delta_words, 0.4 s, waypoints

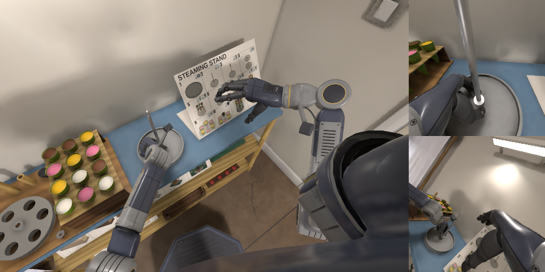R 86 421 363, -55 82 17, -78 -57 25, 96, tips 15 -12 123, 21 106 124, 4 106 125, -13 107 122, -28 104 102. L -191 702 404, 23 87 43, 90 -2 -43, 30, tips 15 -24 124, 24 -69 125, 6 -70 125, -10 -40 66, -21 -40 59. Base. Camera 734, 0 84 54, 100 0 0

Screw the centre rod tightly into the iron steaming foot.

R away 1 L away 1 close 8t500496500i500504500m500504500r500499499l500500500 B500500500
